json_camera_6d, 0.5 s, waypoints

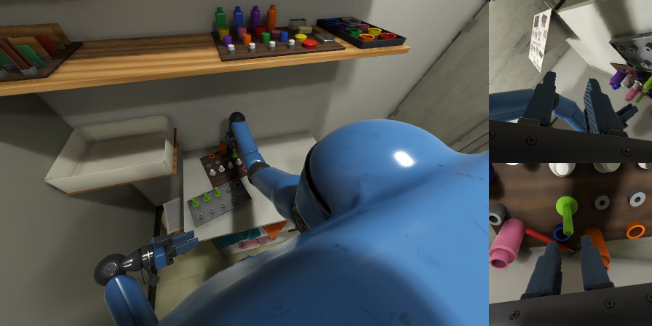R -68 -114 985, -15 42 89, -83 44 -34, 26. L -182 267 574, 83 -12 55, -56 -22 80, 36. Base. Head -38 52. Camera 1638, 0 -61 -79
{"right": {"position": [-0.068, -0.114, 0.985], "rotation": [0.539, 0.792, -0.287, -0.830, 0.440, -0.343], "gripper": 0.026}, "left": {"position": [-0.182, 0.267, 0.574], "rotation": [-0.024, 0.969, 0.245, -0.562, -0.216, 0.798], "gripper": 0.036}, "base": [0.000, 0.000, 0.000], "head": [-0.669, 0.913]}

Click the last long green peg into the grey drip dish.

{"right": {"position": [-0.068, -0.061, 1.053], "rotation": [0.539, 0.792, -0.286, -0.830, 0.441, -0.343], "gripper": 0.026}, "left": {"position": [-0.182, 0.267, 0.573], "rotation": [-0.024, 0.969, 0.245, -0.562, -0.216, 0.798], "gripper": 0.036}, "base": [0.000, 0.000, 0.000], "head": [-0.668, 0.913]}
